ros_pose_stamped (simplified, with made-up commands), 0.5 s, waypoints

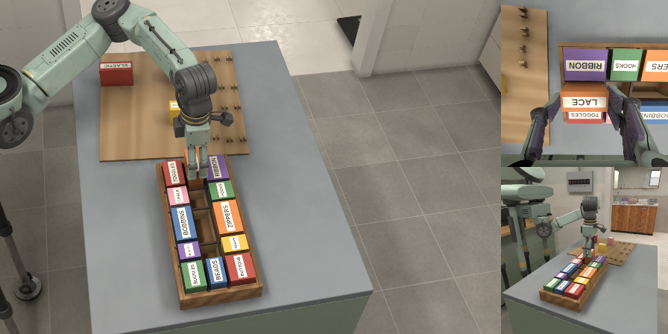R 651 -162 982, 0 0 -100, 0 -100 0, 73. Base. Camera 462 -1129 2136, 21 61 -76, 97 -23 8
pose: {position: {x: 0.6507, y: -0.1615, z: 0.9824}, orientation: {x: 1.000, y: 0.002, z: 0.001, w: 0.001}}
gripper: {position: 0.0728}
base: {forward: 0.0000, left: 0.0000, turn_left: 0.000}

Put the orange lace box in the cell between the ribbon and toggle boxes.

pose: {position: {x: 0.6508, y: -0.1618, z: 0.9503}, orientation: {x: 1.000, y: 0.000, z: 0.000, w: 0.001}}
gripper: {position: 0.0649}
base: {forward: 0.0000, left: 0.0001, turn_left: 0.000}
